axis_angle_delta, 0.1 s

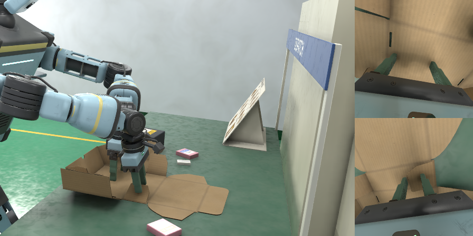R 618 -69 35, 17 18 -97, 2 -98 -18, 35. L 506 44 15, 0 0 -100, 0 -100 0, 87. Base. Camera 961 -1236 552, -20 95 -24, 97 23 9

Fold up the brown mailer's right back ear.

right position: 0.2 -1.4 2.6; rotation: 0.99 0.11 0.00 1.6; gripper: 3.5
left position: 0.0 0.0 -1.6; rotation: 0.54 0.84 -0.03 0.3; gripper: 8.8
base: 0.0 0.0 0.0
